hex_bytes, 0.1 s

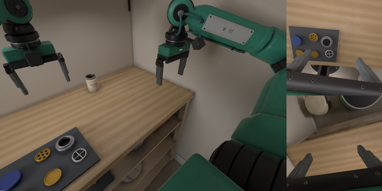R 104 247 443, 0 100 0, -77 0 -63, 110. L -311 230 366, 0 100 0, 77 0 63, 110. Base. Camera 505, 0 61 79, 100 0 0

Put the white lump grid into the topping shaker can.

7B180C8357FB80681C0007BB7FA857800800800000800803803
